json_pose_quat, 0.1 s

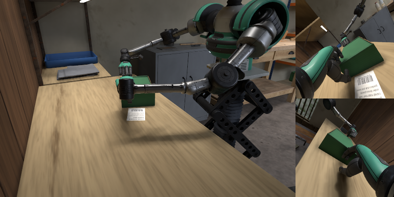R 542 -176 876, 4 47 -88, 6 88 48, 32, tips 15 23 124, 23 70 125, 6 70 125, -10 40 66, -21 39 60. L 567 102 910, -4 -58 -82, 5 81 -58, 28, tips 16 -17 106, 16 -76 108, 6 -44 75, -10 -40 66, -22 -39 60. Base. Camera 641 912 1241, -17 -90 -40, -98 19 -1
{"right": {"position": [0.542, -0.176, 0.876], "rotation": [0.011, 0.034, 0.969, 0.245], "gripper": 0.032, "thumb": [0.015, 0.023, 0.124], "index": [0.023, 0.070, 0.125], "middle": [0.006, 0.070, 0.125], "ring": [-0.010, 0.040, 0.066], "little": [-0.021, 0.039, 0.060]}, "left": {"position": [0.567, 0.102, 0.910], "rotation": [0.009, -0.031, -0.952, 0.303], "gripper": 0.028, "thumb": [0.016, -0.017, 0.106], "index": [0.016, -0.076, 0.108], "middle": [0.006, -0.044, 0.075], "ring": [-0.010, -0.040, 0.066], "little": [-0.022, -0.039, 0.060]}, "base": [0.000, 0.000, 0.000]}

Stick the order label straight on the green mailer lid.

{"right": {"position": [0.541, -0.169, 0.876], "rotation": [0.012, 0.034, 0.969, 0.245], "thumb": [0.015, 0.024, 0.125], "ring": [-0.010, 0.040, 0.067]}, "left": {"position": [0.566, 0.102, 0.910], "rotation": [0.008, -0.030, -0.953, 0.302], "index": [0.017, -0.076, 0.108], "little": [-0.021, -0.039, 0.060]}}
